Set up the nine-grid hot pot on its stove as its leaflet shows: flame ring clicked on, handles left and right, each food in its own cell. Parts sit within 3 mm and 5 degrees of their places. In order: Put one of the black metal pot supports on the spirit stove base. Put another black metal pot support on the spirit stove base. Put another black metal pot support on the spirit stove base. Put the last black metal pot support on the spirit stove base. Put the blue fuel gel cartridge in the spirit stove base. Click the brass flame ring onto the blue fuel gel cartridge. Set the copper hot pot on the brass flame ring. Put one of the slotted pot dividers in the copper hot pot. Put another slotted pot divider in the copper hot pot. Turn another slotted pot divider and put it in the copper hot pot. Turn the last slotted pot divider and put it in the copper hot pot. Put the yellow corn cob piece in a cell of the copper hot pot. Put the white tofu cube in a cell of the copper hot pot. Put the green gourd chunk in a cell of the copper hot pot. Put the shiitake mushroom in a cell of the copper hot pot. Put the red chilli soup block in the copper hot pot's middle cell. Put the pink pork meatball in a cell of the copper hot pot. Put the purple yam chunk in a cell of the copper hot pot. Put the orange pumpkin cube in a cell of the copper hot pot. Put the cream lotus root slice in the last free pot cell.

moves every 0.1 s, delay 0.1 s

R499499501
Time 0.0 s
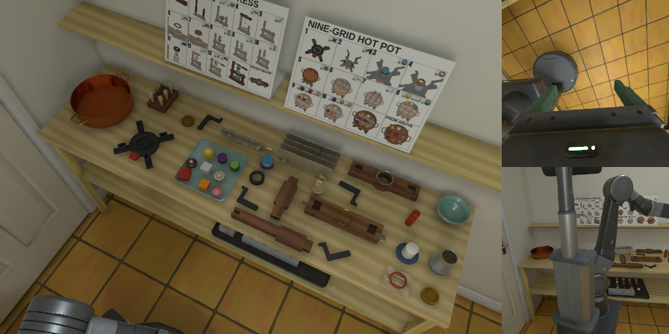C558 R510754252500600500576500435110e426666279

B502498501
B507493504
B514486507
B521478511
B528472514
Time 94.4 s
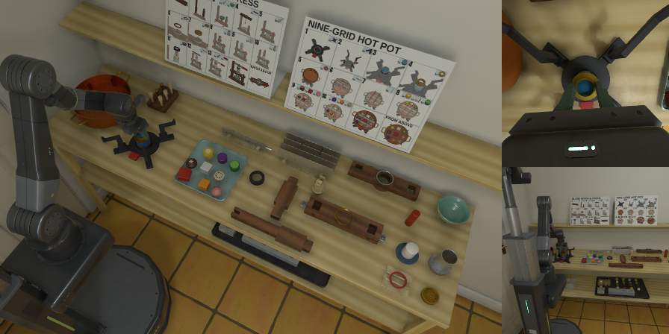C558 R393817489507599515591500458039e359683436

hold
R500499499
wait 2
R500500499
R500502499
R500502499
R500501499500500500511
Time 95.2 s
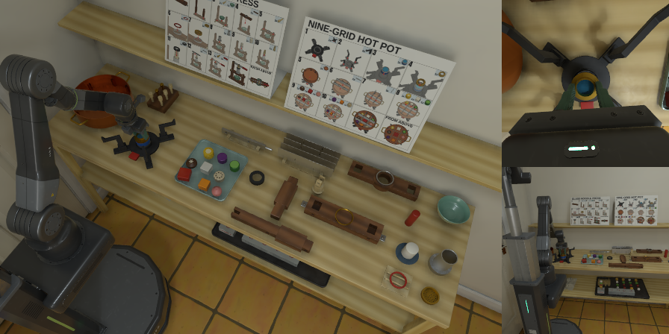C558 R393817489507598516591500458039e359683436

hold
hold
hold
hold
hold
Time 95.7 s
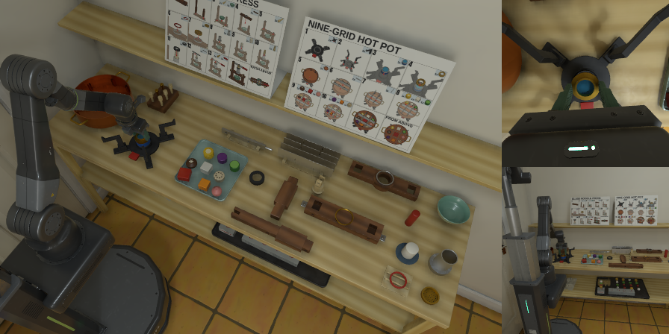C558 R393818489507599516591500458050e359683436

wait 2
R499489499
R498478500500498500480
R492469503499491500500
R483467506498483499500
R471471512498472498500
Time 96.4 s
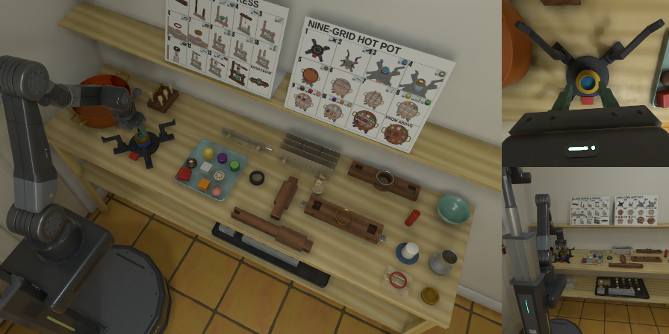C558 R390806490506599515596499471044e355678429

R462478516497462498500
R462486517496457498500
R466492514496455498500
R469496512497455498500
R470497511497455498500
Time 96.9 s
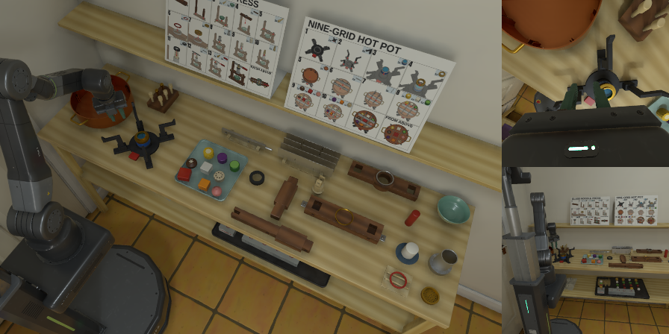C558 R371799498500599511588495547030e347677428

R471498511496455498500
R470500512496456498500
R467503513497456498500
R464506514497456498500
R464515514497462498500
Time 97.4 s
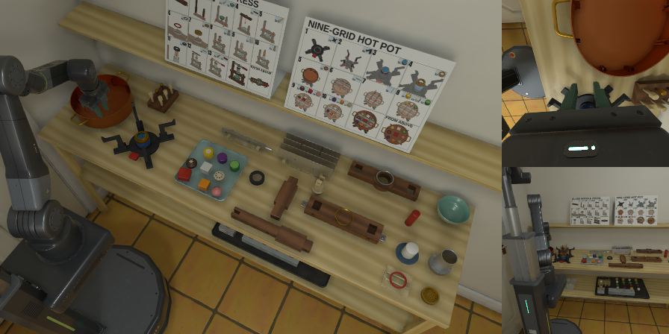C558 R353800505499600503524498597030e340681435

R468523514498470499500
R480524508499481499500
R491520503500490500500
R498511499500496500500
R500503499
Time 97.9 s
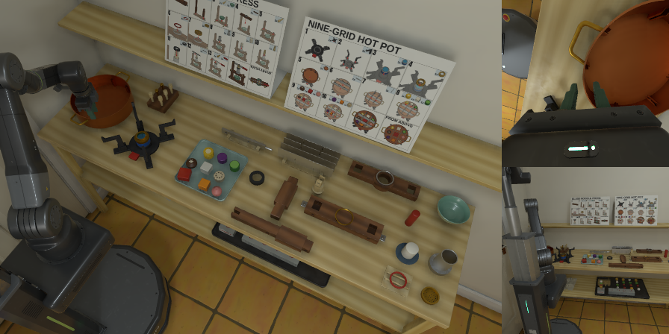C558 R344811510500600500492500600030e334688444

hold
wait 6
R501499498
hold
hold
hold
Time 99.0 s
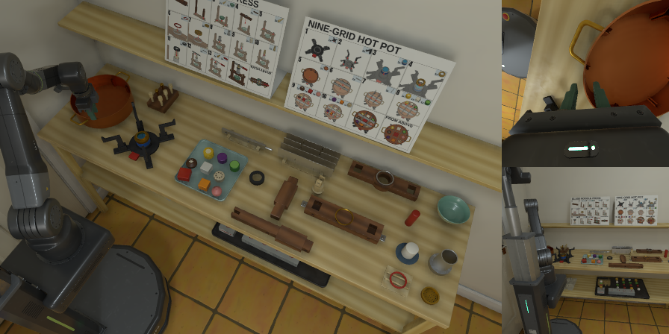C558 R344811509500600500492500600030e334687444

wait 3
R502511497
R503524496
R502530497
R500529498
R500527498
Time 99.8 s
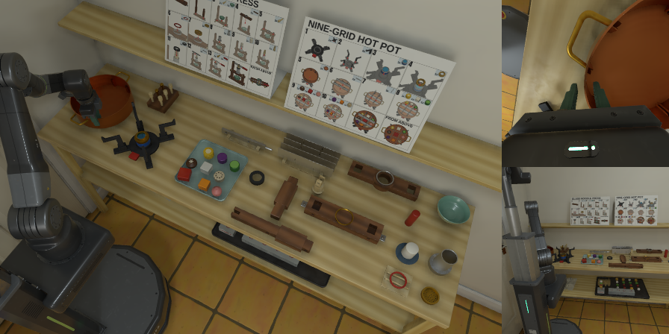C558 R344823509500600500492500600030e334693450

R500523499
R500513499
hold
hold
R501499499500500500470
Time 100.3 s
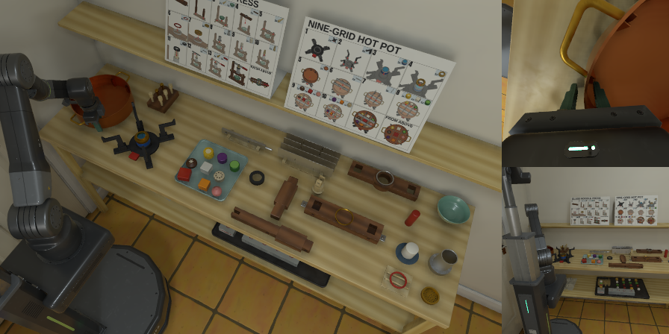C558 R344829509500600500492500600030e334697454

hold
hold
hold
hold
hold
